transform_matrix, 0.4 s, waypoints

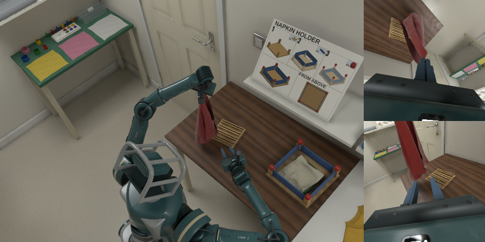R 448 -22 982, 43 85 -30, 90 -45 0, 31. L 491 167 1219, 13 36 -92, -45 85 27, 2. Base. Camera -168 -658 2369, 33 53 -78, 73 -67 -14
right matrix: 0.129 0.895 0.427 0.448 0.268 -0.446 0.854 -0.022 0.955 0.004 -0.297 0.982; gripper: 0.031
left matrix: -0.884 -0.449 0.127 0.491 -0.380 0.851 0.364 0.167 -0.271 0.274 -0.923 1.219; gripper: 0.002
base: 0.000 0.000 0.000

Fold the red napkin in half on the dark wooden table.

right matrix: 0.125 0.891 0.436 0.450 0.261 -0.453 0.852 -0.019 0.957 0.007 -0.290 0.981
left matrix: -0.885 -0.449 0.127 0.491 -0.379 0.851 0.364 0.167 -0.271 0.274 -0.923 1.219; gripper: 0.005
